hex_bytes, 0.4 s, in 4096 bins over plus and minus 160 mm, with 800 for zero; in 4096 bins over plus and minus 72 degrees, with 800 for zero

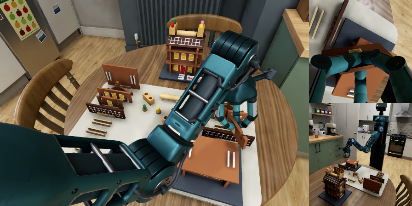R 205 414 294, 23 95 -23, -31 -16 -94, 1, tips 0 -6 149, 5 3 151, -13 8 152. Base. Camera 588, -4 74 68, 100 5 0

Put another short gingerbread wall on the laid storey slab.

803AB08A47907D7A78BCA800800800800800800800800800800800800
